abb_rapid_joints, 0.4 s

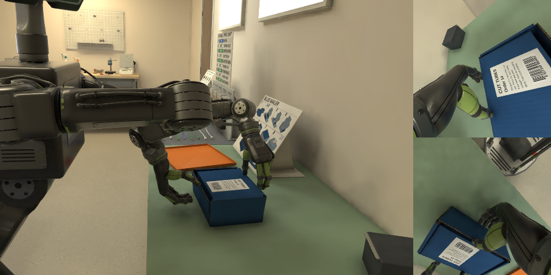R joints 94 0 -115 113 56 -79 -61, 407 39 64, 91 3 -41, -41 -3 -91, 37, tips 16 18 125, 21 70 126, 4 69 125, -13 70 122, -28 90 109. L joints 70 17 -59 60 75 -75 -39, 604 68 85, 2 15 -99, -31 94 14, 77, tips 11 1 124, 23 -91 126, 7 -90 126, -10 -41 60, -22 -40 54. Torso joints 452. Base. Camera 273 -841 473, 19 95 -26, 98 -18 4
T_ROB_R: MoveAbsJ [93.5,0.0,-114.8,112.9,56.2,-79.3,-60.9], vmax, fine, tool0;
T_ROB_R: g_MoveTo 37.1;
T_ROB_R: Set_thumb [15.5,17.8,124.7];
T_ROB_R: Set_index [20.7,70.3,125.6];
T_ROB_R: Set_middle [4.3,69.5,125.2];
T_ROB_R: Set_ring [-12.7,70.2,121.8];
T_ROB_R: Set_little [-27.7,90.1,108.9];
T_ROB_L: MoveAbsJ [69.7,16.7,-59.1,59.9,75.2,-74.7,-38.9], vmax, fine, tool0;
T_ROB_L: g_MoveTo 77.1;
T_ROB_L: Set_thumb [10.7,1.3,124.1];
T_ROB_L: Set_index [22.7,-91.1,125.9];
T_ROB_L: Set_middle [6.6,-90.5,125.5];
T_ROB_L: Set_ring [-10.0,-41.4,60.1];
T_ROB_L: Set_little [-21.7,-40.2,54.5];
Set_torso [452.3];
Set_base [0.0,0.0,0.0];

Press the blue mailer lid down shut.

T_ROB_R: MoveAbsJ [92.7,1.0,-115.3,108.1,56.7,-75.6,-65.6], vmax, fine, tool0;
T_ROB_R: g_MoveTo 17.6;
T_ROB_R: Set_thumb [15.0,22.7,124.7];
T_ROB_R: Set_index [20.7,60.4,125.7];
T_ROB_R: Set_middle [4.3,61.3,125.2];
T_ROB_R: Set_ring [-12.7,60.7,121.8];
T_ROB_R: Set_little [-27.5,90.1,109.0];
T_ROB_L: MoveAbsJ [68.3,17.3,-58.7,60.3,75.8,-73.8,-39.7], vmax, fine, tool0;
T_ROB_L: g_MoveTo 62.1;
T_ROB_L: Set_thumb [14.9,-3.8,125.1];
T_ROB_L: Set_index [23.7,-91.3,125.9];
T_ROB_L: Set_middle [6.6,-92.5,125.5];
T_ROB_L: Set_ring [-9.9,-42.0,57.8];
T_ROB_L: Set_little [-20.8,-40.8,53.8];
